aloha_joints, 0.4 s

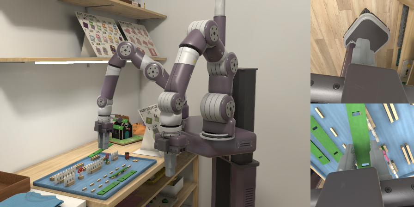R joints 26 40 0 122 19 16 -69, 392 -326 123, 8 6 -100, 42 -90 -2, 27. L joints 25 -10 47 112 1 30 3, 300 299 193, 0 0 -100, 48 -88 0, 0. Torso joints 749. Base. Camera 686 1183 550, -35 -93 -14, -93 36 -1
[0.439, -0.171, 0.826, 1.959, 0.009, 0.528, 0.057, 0.00, 0.448, 0.702, -0.005, 2.132, 0.326, 0.280, -1.198, 0.29, 0.749, 0.000, 0.000, 0.000]

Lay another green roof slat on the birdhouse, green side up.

[0.438, -0.171, 0.826, 1.959, 0.008, 0.527, 0.059, 0.00, 0.598, 0.706, -0.023, 2.104, -0.295, 0.349, -0.491, 0.00, 0.749, 0.000, 0.000, 0.000]
